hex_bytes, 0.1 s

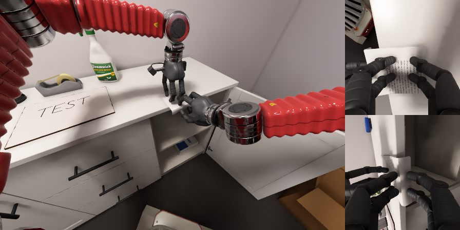R 50 295 354, -43 45 78, 22 89 -40, 15, tips 19 -16 146, 18 15 146, -18 15 146, -18 -15 146. L 1 282 411, -1 100 3, -40 -3 92, 25, tips 18 20 147, 18 -21 147, -18 -20 146, -18 20 147. Head 16 44. Camera 1119, 0 70 72, 100 0 0

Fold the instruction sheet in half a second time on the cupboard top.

7FF8147A57917FC809D43800800800800800800800800800800800800800800800800800800CCB800800800800800800800800800800800800800800
